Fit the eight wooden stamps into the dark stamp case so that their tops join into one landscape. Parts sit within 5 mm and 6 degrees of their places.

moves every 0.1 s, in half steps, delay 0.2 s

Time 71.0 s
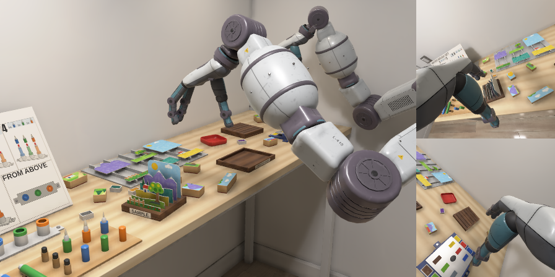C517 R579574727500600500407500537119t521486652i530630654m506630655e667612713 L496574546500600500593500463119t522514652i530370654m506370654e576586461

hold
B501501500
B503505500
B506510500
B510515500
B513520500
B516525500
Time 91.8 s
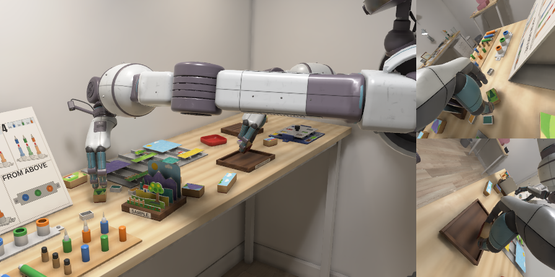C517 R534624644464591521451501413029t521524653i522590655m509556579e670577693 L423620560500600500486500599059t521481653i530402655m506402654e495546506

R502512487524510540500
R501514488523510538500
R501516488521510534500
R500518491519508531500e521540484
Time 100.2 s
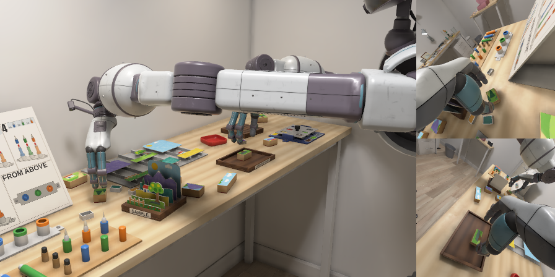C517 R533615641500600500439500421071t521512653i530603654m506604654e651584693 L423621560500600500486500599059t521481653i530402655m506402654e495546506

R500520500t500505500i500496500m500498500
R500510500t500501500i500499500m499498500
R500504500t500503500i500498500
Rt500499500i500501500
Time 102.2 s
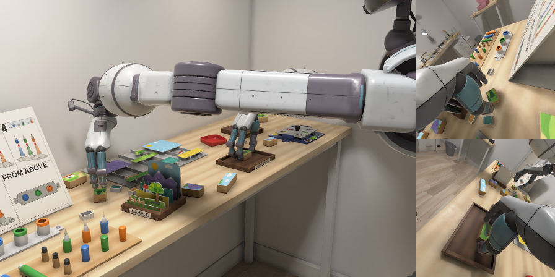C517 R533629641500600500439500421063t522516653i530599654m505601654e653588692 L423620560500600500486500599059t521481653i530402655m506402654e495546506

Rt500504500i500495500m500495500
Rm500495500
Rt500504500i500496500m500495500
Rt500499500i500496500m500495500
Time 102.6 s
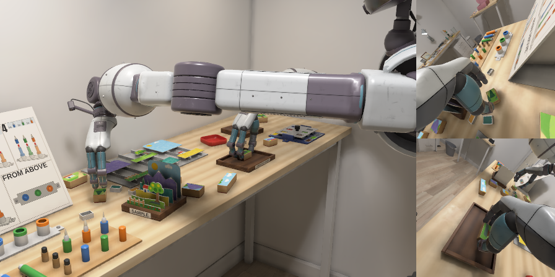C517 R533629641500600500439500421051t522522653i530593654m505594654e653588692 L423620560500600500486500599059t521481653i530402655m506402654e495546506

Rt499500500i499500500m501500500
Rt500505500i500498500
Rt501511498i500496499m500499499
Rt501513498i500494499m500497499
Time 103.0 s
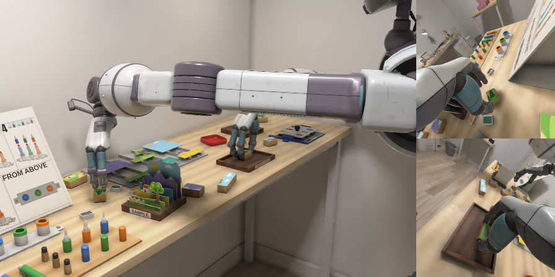C517 R533629640500600500439500421049t521521653i530591654m506591654e653588692 L423620560500600500486500599059t521481653i530402655m506402654e495546506

R500498500t501511498m500496499
R500484500t500511499i500492499m500495499
R500466500
R505444502
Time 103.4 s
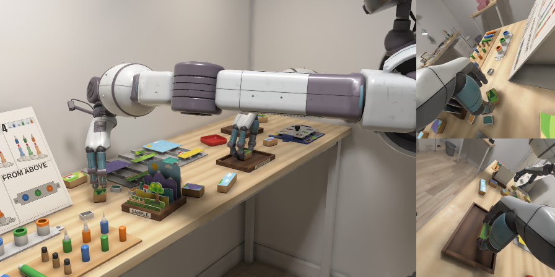C517 R533629641500600500439500421046t522524653i530591654m506591654e653588692 L422621560500600500486500599059t521481653i530402655m506402654e495546506

R516432500
R539434501
R564452504
R578484506
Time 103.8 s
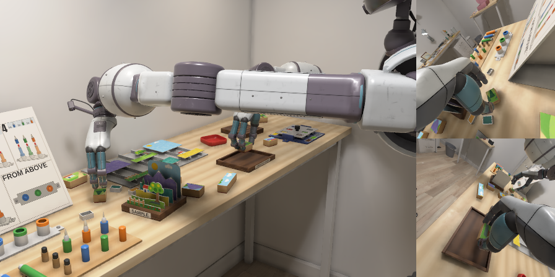C517 R535618641499600500439500421046t521524653i530590655m506591654e655583693 L422621560500600500486500599059t521481653i530402655m506402654e495546506

R575510505
R554530503499498498500
R530534502
R510532501
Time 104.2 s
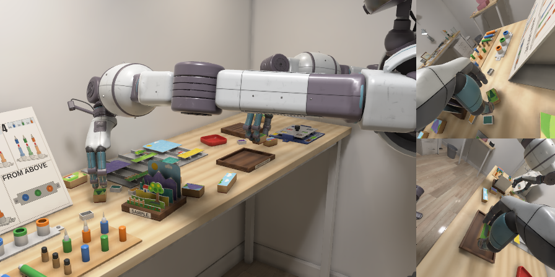C517 R549615641499600500439500421046t521524653i530590655m506591654e671572694 L423620560500600500486500599059t521481653i530402655m506402654e495546506

R501524502
R500512500
R500504500
hold
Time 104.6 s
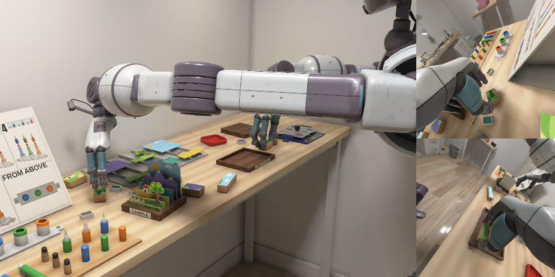C517 R551621642500600500439500420046t521524653i530590655m506591654e672572694 L422621560500600500486500599059t521481653i530402655m506402654e495546506

hold
hold
R495502498498502501500 L498512496
R492504498498504501500 L495524496
R494508497498504501500 L495538496
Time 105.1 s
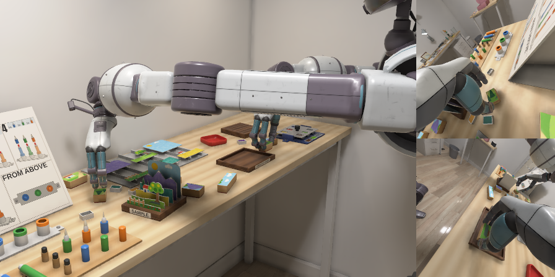C517 R551621642500600500439500420046t521524653i530590655m506591654e672572694 L422621560500600500486500599059t521481653i530402655m506402654e495546506

R497512499 L496544497
R500520500 L499542498
R500524500 L500528500
R500524500 L501514502
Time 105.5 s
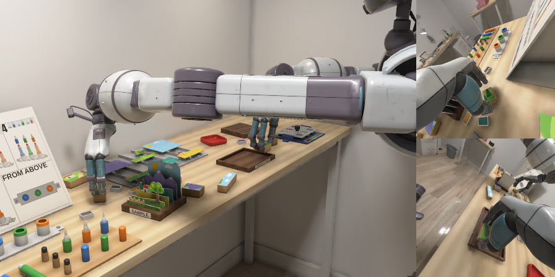C517 R550623641499600499438499422046t521524653i530590655m506591654e672573694 L422628559500600500486500599059t521482653i530402655m506402654e495551507

R500520500
R502516499
R504512500
R507508501
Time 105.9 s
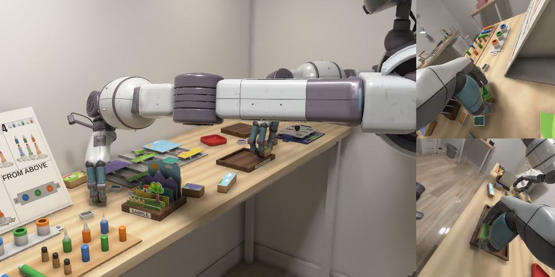C517 R550628641499600499438499422046t521524653i530590655m506591654e672574694 L422631559500600500486500599059t521482653i530402655m506402654e495553507

R513504502
R510502501
hold
hold
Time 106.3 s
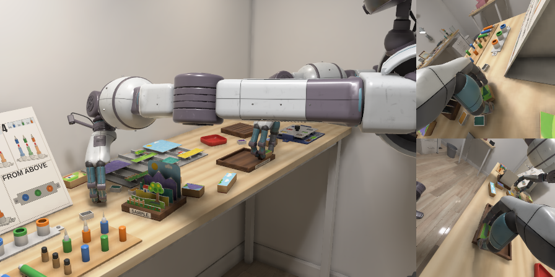C517 R552629641499600499438499422046t521524653i530590655m506591654e674572694 L422631559500600500486500599059t521482653i530402655m506402654e495553507

R500502500
L500500500
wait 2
R500504500t501506499i500496499m500498500 Lt500496500i500504500m500503500
Rt501500500i500499500m500499500 Lt500494500i500506500m500505500
Rt500499500i500501500m500501500 Lm500505500
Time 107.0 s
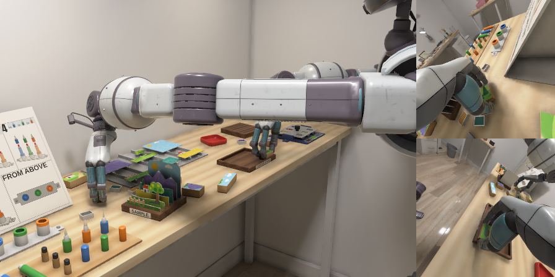C517 R552629641499600499438498422047t521524653i530590654m506591654e674572693 L422631559500600500486500599058t521481653i530403655m506403654e495552507

R502502499i500501500 Lt500496500i500506500m500505500
R502500499t500499500i500502500m500501500 Lt500497500i500506500m500505500
R500496500t500499500m500502500 Lt500497500i500506500m500505500
R500482500t500495500i500506500m500505500e499488503 Lt500497500i500503500m500505500
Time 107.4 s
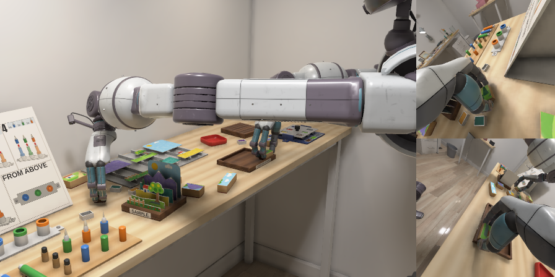C517 R552629641499600499438499422050t521522653i529591654m506592654e674572693 L422631559500600500486500599045t521475653i530411655m506410654e495553507

R500466500t500493500i501510500m500508500 Lt500501500i500501499m500505500
R500444509i500508500 Lt500498500i500504499m500500499
R502434521500504500500t500497500i500504500 L500498500t500493499i500506499m500500499
R503436553503508501500 L500482500t501487498i500508499m500501499
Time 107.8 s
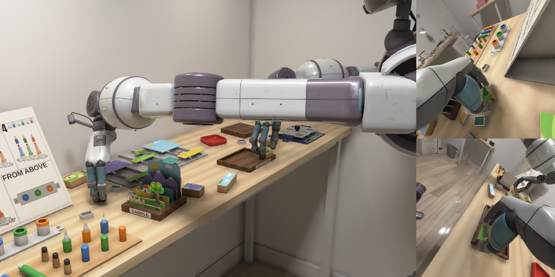C517 R552623642499600499438499422064t521516653i530600654m506600654e674570694 L422631559500600500486500599043t521476653i530413654m506413655e495552507

R506452583503512501500 L500460500t501487498m500503500
R508474612504516500500 L504430503t501487498i500509498m500504499e498452492
R508490628505520502500 L514408509500506500500e499420489
R509500634505520502500 L535394522500518500500e503388480
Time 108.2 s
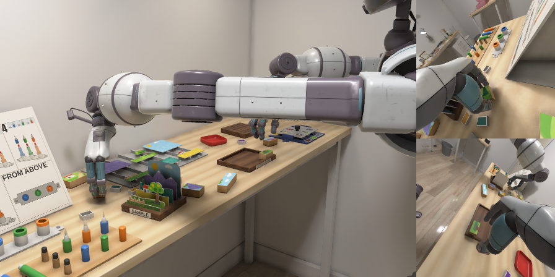C517 R553613657499600501432500427066t521515653i530601654m506601654e680560694 L422624559500600500486500599040t521474653i530414655m506413654e495548506

R510500636505520502500 L561398537500534500500e506376474
R509500634508520502500 L590418553499548498500e514382472
R508500637508522502500 L607442567499558498500e515406474
R507502635508522502500 L617474573499564498500e513434482
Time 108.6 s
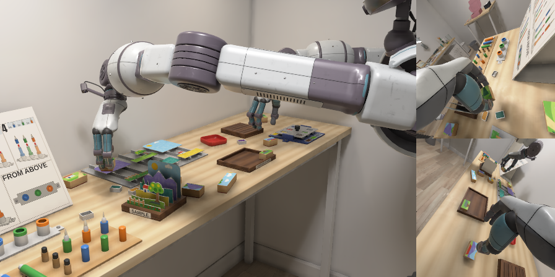C517 R555613684498600505422501437066t521515653i530601654m506601654e685552693 L432604566499600500507500600040t521474653i530414655m506413654e496525501

R507502635506520503500 L615490574501566497500e510452490
R507502635508520502500 L617502573500566496500
R507500635508520502500 L615500574501566497500
R509500634508520502500 L618500575501566497500e510474510
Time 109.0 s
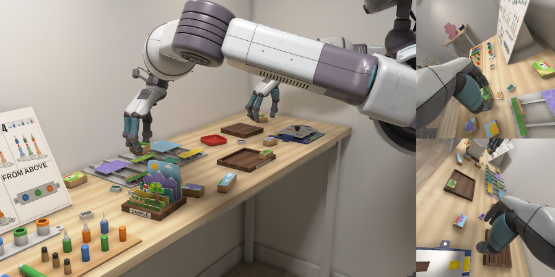C517 R557613711497600509414502449066t521515653i530601654m506601654e686551693 L456601580500600500549500587040t521474653i530414655m506413654e499514499

R507500635506520503500 L618500575502564499500e512474518
R507500635506522503500 L618500575502564499500e512476523
R505502636509522504500 L616502576501564497500e509488525
R505502636509520504500 L615500574501566497500e504502525
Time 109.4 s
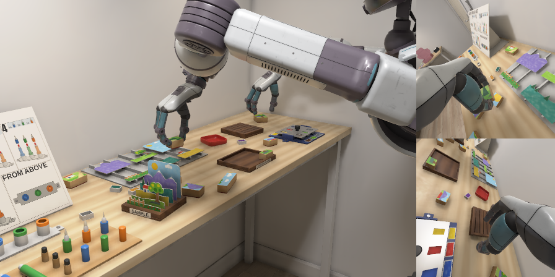C517 R559613738496599512408501461066t521515653i530601654m506601654e682557694 L480601595499600500583501556040t521474653i530414655m506413654e501509502

R505504631509520504500 L615502574501566497500e504508528
R504510621506518503500 L615500574502566499500e507500530
R503520603506516503500 L616500576502564499500e512494539
R501532570505512502500 L616500576502564499500e512496539
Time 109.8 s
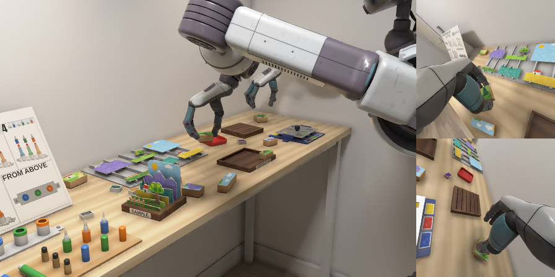C517 R561614765496599517403500474066t521515653i530601654m506601654e672566695 L503601610500600499599500514040t521474653i530414655m506413654e502508508

R500536538 L616504576501566497500e514498543
R499532514 L616518576501566497500e512510548
R497524504 L612530573502564499500e510522552
L598550563502556499500e506532549
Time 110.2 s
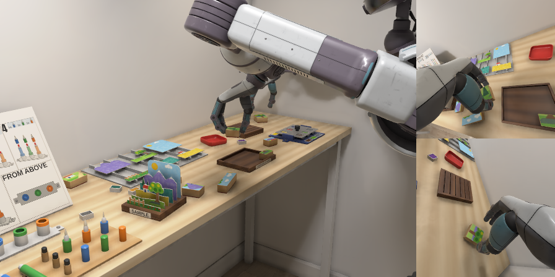C517 R561620775496598518402500479066t521515653i530601654m506601654e666571695 L527602624500600499595500469040t521474653i530414655m506413654e506507518

R497506499 L579562553503544496500e504540546
L548570533503528496500e500544534
L521566518502514499500t502488498
L503552505502504499500
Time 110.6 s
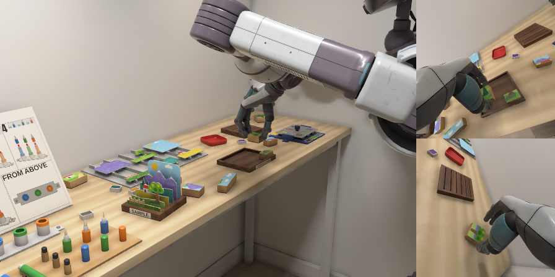C517 R561622775496598519402500479066t521515653i530601654m506601654e666571695 L543613635500600499580500441040t521474653i530414655m506413654e507514528

L499536503
L498518501
hold
L500500500
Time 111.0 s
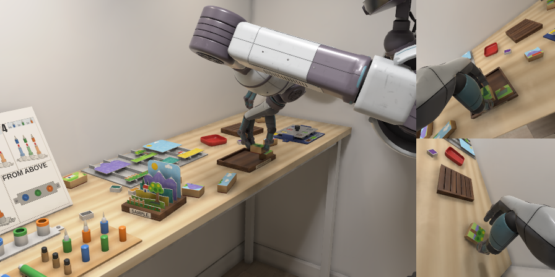C517 R561622775496598519402500479066t521515653i530601654m506601654e666571695 L544621635500600500579500439040t522474653i530414655m506413654e507520530

hold
hold
R500510500 L492502502501498502500
R499522503e499500498 L487502505504498503500
R499536503 L488504504
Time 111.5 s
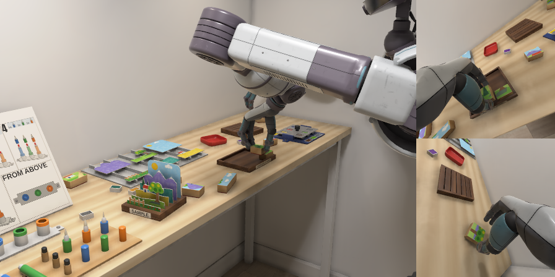C517 R561622775496598519402500479066t521515653i530601654m506601654e666571695 L544621636500600500580500440040t522474653i530414655m506413654e506520530

R499542503 L495506503
R500540500 L499512498
R500528500 L500516500
L500518500
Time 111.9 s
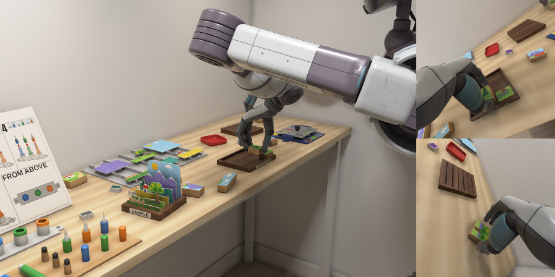C517 R561630775496598519402500479066t521515653i530601654m506601654e666573695 L542622636499600502580502440040t522474653i530414655m506413654e506521530

R500504500 L500518500
R500500500 L502516499e501508506
L502516499e504504507
Re502502499 L502514499
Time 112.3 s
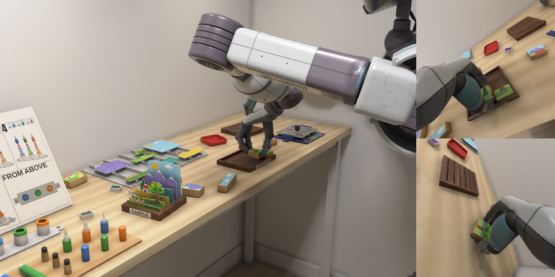C517 R561631775496598519402500479066t521515653i530601654m506601654e665574695 L542626636499600502580502440040t522474653i530414655m506413654e506524530

L504516498e500508504
L504500500e502500504
L511510494e500510504
L506502499e502502504
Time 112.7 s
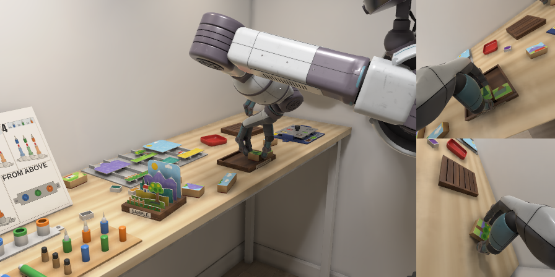C517 R561631776496598519402500480066t521515653i530601654m506601654e666574695 L543629636499600502580502440040t522474653i530414655m506413654e506524532

Re502492499 L503502501e501504502
hold
hold
hold
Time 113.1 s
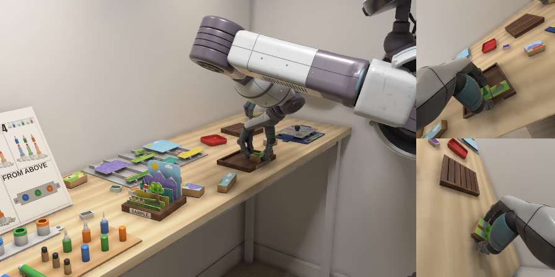C517 R561631776496598519402500479066t521515653i530601654m506601654e666573695 L544628636499600502580502440040t522474653i530414655m506413654e506525532

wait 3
Rt500503500i500498500m500498500 L500502500t501491499i500507499m500502500
Rt500506500i500495500m500495500 L500504500t500497500i500502500m500501500
Rt500506500m500495500 Lt500501500i500499500m500499500
Ri500495500m500495500 L500502500
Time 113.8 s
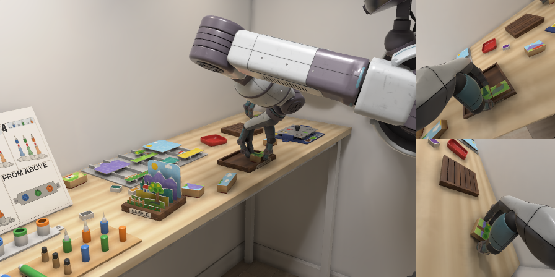C517 R561631775496598519402500479063t521516653i530600654m506600654e666574695 L544629636499600502580502440041t522474653i530414655m506413654e506525532

Rt500504500i500495500m500495500 L500500500t500501500i500499500m500499500
Rt500504500i500495500m500495500 L500496500t500501500i500499500m500499500
Rt500504500i500495500m500495500 L500482500t500503500i500497500m500497500
Rt500499500i500495500m500499500 L497464499t500506500i500492500m500493500
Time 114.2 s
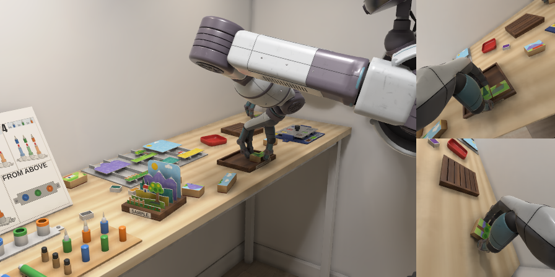C517 R561631775496598519402500479051t521522653i530593654m506593654e666574695 L544629636499600502580502440044t521476653i530412655m506412654e506525532

Rt500502500i500499500 L492444498t500506500i500491500m500492500e502460483
R500496500t500508498i500498499m500499499 L481434494t500503500
R500482500t501513498i500496499m500497499 L454438486m500497500
R499464498t501512498i500494499m500496499 L422454474e482470433
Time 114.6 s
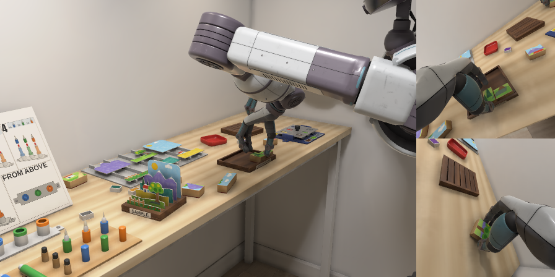C517 R561631775496598519402500479049t521522654i530591655m506591655e666574695 L543621635499600502580502440057t521482653i530404655m506404654e506519528

R498440492500498500500i500492499m500495499 L394476464499498498500e476484422
R498426479500496500500 L381490460e475498420
R495426453500492500500t500511498m500495499 L375500458500498500500e475508420
R491442421499488498500 L377500457500498500500e478510421
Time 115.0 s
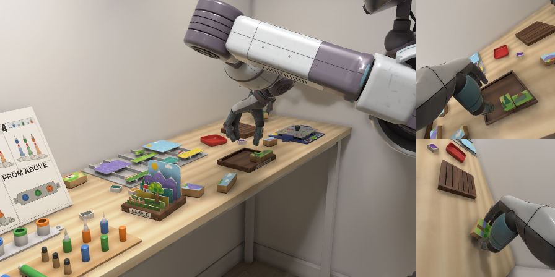C517 R561623774495598519402500479046t522524653i530591654m506591654e667570695 L526613630499600501580501441059t521482653i530402655m506402654e502515514

R486466394499482498500 L376498460500496500500e481506424
R484486379498480501500 L377500457e485508431
R482500371498478501500 L375500458e488508436
R482502371497478499500 L376500460500498500500e490510444
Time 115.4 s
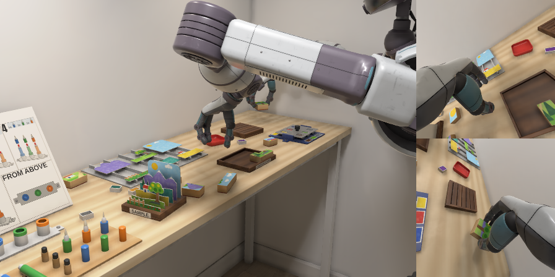C517 R558613758494598519405501470046t521524653i530591654m506591654e677562695 L501613622500600501581501442059t521482653i530402655m506402654e498517499

R482502371496478500500 L374500461e492510447
R482502371496480500500 L376502460500498500500e492516452
R482502371497480499500 L373498459e493516458
R481500369497478499500 L376498460501496502500e495514466
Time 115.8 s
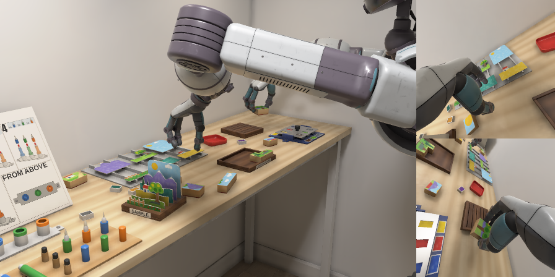C517 R555613732492598518410500456046t521524653i530591654m506591654e684554693 L476613614500600500582500443059t521482653i530402655m506402654e496519488

R481502372498478501500 L376498460e496514475
R482504371496478502500 L378502459e494522481
R482500374498478501500 L374498461500498500500e496520484
R482502371497478499500 L375504458e494526494
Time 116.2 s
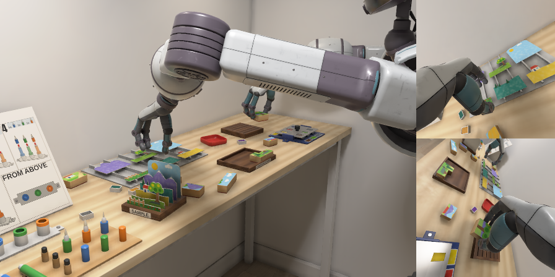C517 R551613707490598517417501444046t521524653i530591654m506591654e685552693 L451613606500600500583500444059t521482653i530402655m506402654e495522482

R481500372498478501500 L373498459501498502500
R481502372498480501500 L375498458501498502500
R481502372498480501500 L375502458
R482502374498480501500 L377502462501496502500e494540523
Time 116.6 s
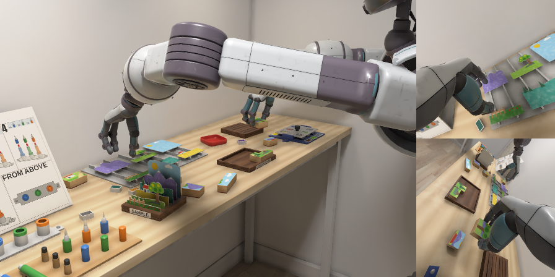C517 R547613681487598515426500432046t521524653i530591654m506591654e682558694 L426613598501600500583499445059t521482653i530402655m506402654e494528482

R484510386500480500500 L388510465e496540530
R486520403500482500500 L405516472e496544534
R492532434498488501500 L437532480e498542526
R493532463498494501500 L464532492
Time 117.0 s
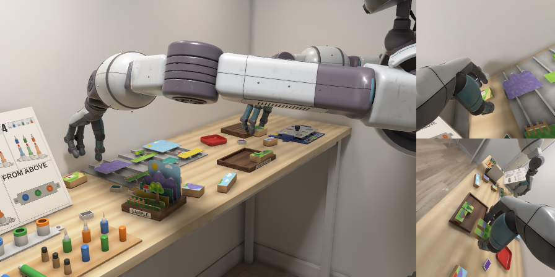C517 R543614657485598513436501423046t521524653i530591654m506591654e674569694 L403614590501600500584499446059t521482653i530402655m506402654e493538487

R499530485 L490530499
R500522496 L498522501
R501512502
hold
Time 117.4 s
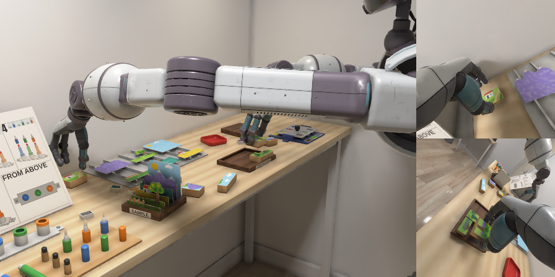C517 R542620649484598512439500421046t521524653i530591654m506591654e672573694 L396620588501600500584500446059t521482653i530402655m506402654e492542490

hold
hold
hold
R497506504498498501500 L500510500
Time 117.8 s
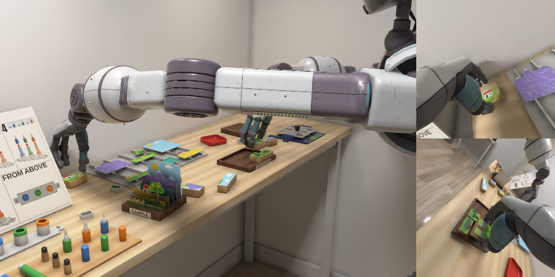C517 R542621649484598512439500421046t521524653i530591654m506591654e672573694 L396621588500600500584500447059t521482653i530402655m506402654e492543490

R496512505 L498522501500498500500
R496516505498498501500 L498538501
R496516502 L498542501
R496518497 L500538500
R496518493 L500524500
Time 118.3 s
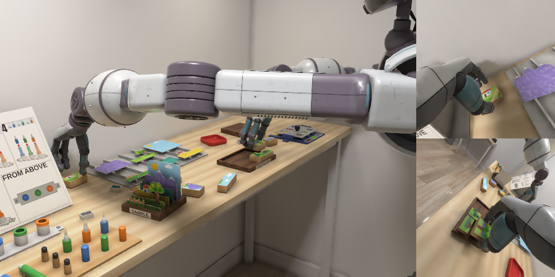C517 R541624650483598511440498420046t521524653i530591654m506591654e672574694 L396626589500600500585500447059t521482653i530402655m506402654e492546491

R497518495 L498510501
R501516497 L500506500
R502514499
R503512501
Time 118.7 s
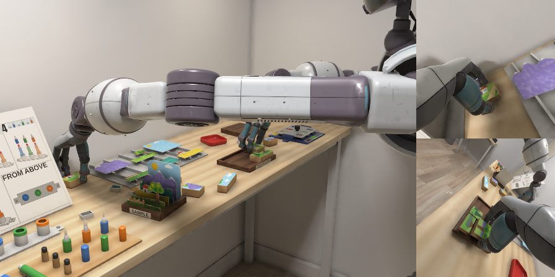C517 R541627649483598511440498420046t521524653i530591654m506591654e671576693 L395630588500600500585500447059t521482653i530402655m506402654e492548492

R507506501
R509502500
R508500498
hold
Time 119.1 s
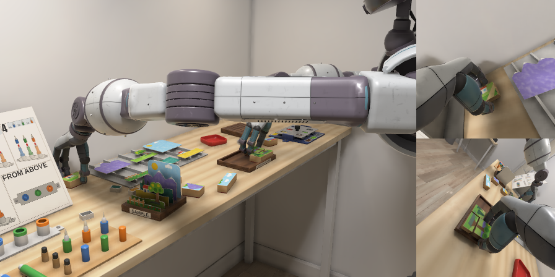C517 R542629649483598511440499420046t521524653i530591654m506591654e673575693 L395631589500600500585500447059t521482653i530402655m506402654e492548491

hold
hold
hold
Rt501507499i500496499m500497499 Lt500496500i500503500m500503500
R500502500t500501500i500499500m500499500 Lt500494500i500506500m500505500
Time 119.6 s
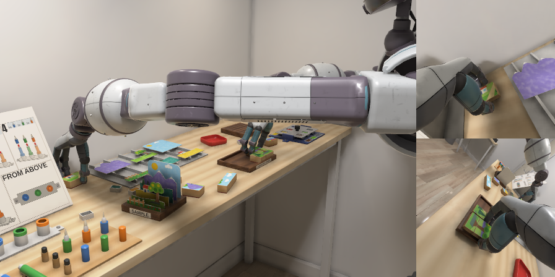C517 R542630649483598511440498420046t521524653i530591654m506591654e673574693 L396631589500600500585500447059t521482653i530402655m506402654e492549491

Rt500499500i500501500m500501500
R500500500 Lt500496500i500506500m500505500
R500498500t500499500i500501500m500501500 Lt500496500i500506500m500505500
R500494500i500501500m500501500 Lt500496500i500507500m500505500
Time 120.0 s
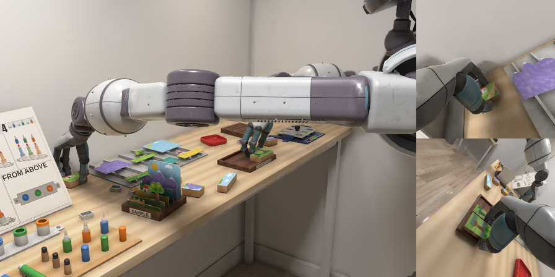C517 R542630649483598511440498420049t521522653i530592655m506592654e673575693 L396631589500600500585500447048t521476653i530409655m506408654e492548491

R500480500t500496500i500504500m500504500 Lt500496500i500507500m500505500
R501464502t500494500i500507500m500507500 Lt500501500i500501499m500505500
R505444509499502498500t500495500e503472505 Lt500497499i500504499m500500499
R510432519496504497500 L500498500t501491498i500506498m500500499
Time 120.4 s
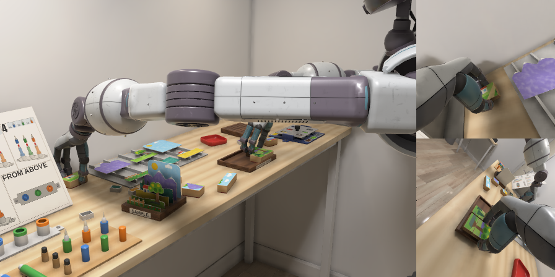C517 R542626649483598510440498420057t521519653i530596655m506596655e673573694 L396631589500600500585500447042t521476654i530414655m506413655e492548491

R524436548494508494500 L500482500t501486497i499508498m500501499e500484500
R540454578491514491500 L503462501i499509498m500503499e500472496
R554474607489520488500 L508438502t501488498e501458488
R562492619488522486500 L521426505
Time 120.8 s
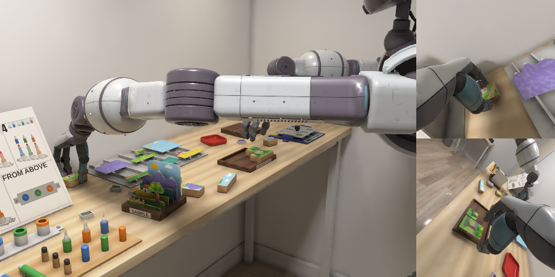C517 R547614658487599508436498423062t521517653i530599655m506600655e678563694 L395628589500600500585500447040t521474653i530414655m506412654e492546491

R559506614490520485500 L550430512
R551518598491518487500 L579446521500502500500
R533530566494512489500 L608470528e504440461
R518536538497506495500 L622488532499502498500e505446468
